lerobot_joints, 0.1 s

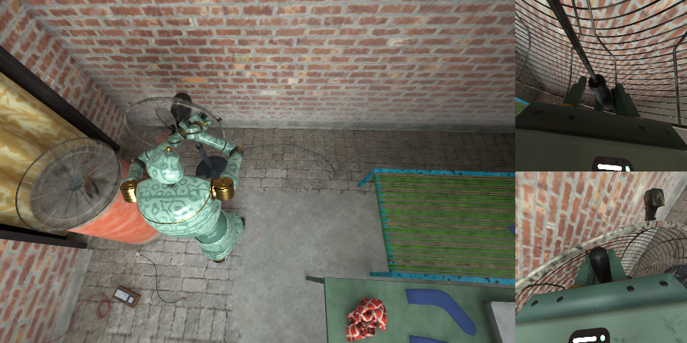R joints 66 12 -54 110 44 -129 -23, 582 -74 1193, 92 -13 -38, -38 -55 -74, 26. L joints 57 26 -62 109 5 -38 -7, 576 -27 1162, 77 -64 3, 13 20 97, 52. Torso joints 374. Base. Camera -341 -459 2359, 40 3 -91, -1 -100 -4
{"right_j1.pos": 66.1, "right_j2.pos": 12.1, "right_j3.pos": -54.2, "right_j4.pos": 110.5, "right_j5.pos": 43.5, "right_j6.pos": -128.9, "right_j7.pos": -22.5, "right_grip.pos": 24, "left_j1.pos": 57.1, "left_j2.pos": 26.3, "left_j3.pos": -61.7, "left_j4.pos": 108.5, "left_j5.pos": 5.1, "left_j6.pos": -38.1, "left_j7.pos": -6.9, "left_grip.pos": 47, "t1.pos": 373.8, "forward.pos": 0.0, "left.pos": 0.0, "turn_left.pos": 0.0}

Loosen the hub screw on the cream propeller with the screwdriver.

{"right_j1.pos": 66.2, "right_j2.pos": 12.0, "right_j3.pos": -54.5, "right_j4.pos": 110.3, "right_j5.pos": 43.4, "right_j6.pos": -128.9, "right_j7.pos": -22.7, "right_grip.pos": 15, "left_j1.pos": 57.1, "left_j2.pos": 26.5, "left_j3.pos": -61.7, "left_j4.pos": 108.5, "left_j5.pos": 5.1, "left_j6.pos": -38.0, "left_j7.pos": -6.9, "left_grip.pos": 44, "t1.pos": 373.7, "forward.pos": 0.0, "left.pos": 0.0, "turn_left.pos": 0.0}
